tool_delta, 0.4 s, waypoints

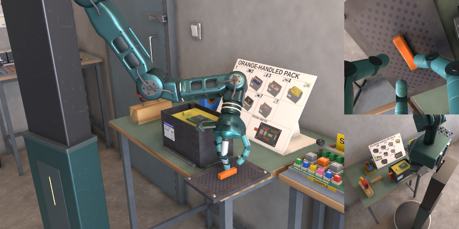R 145 558 1044, 0 100 0, 44 0 90, 41, tips 0 -29 153, 25 14 152, -25 15 152. Base. Camera 630, -2 35 94, 100 7 0

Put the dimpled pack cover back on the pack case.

R501502541500500499501t500500500i500500500m500500500 B500500500
